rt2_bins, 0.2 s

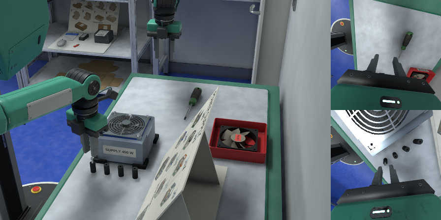R 440 -259 90, 0 0 -100, 92 -38 0, 21. L 552 185 198, 0 0 -100, 100 0 0, 42. Base. Camera 860 -1146 795, -19 84 -52, 98 22 0

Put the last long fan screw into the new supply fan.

0 129 129 128 128 128 128 207 128 128 128 128 128 128 157 128 128 128
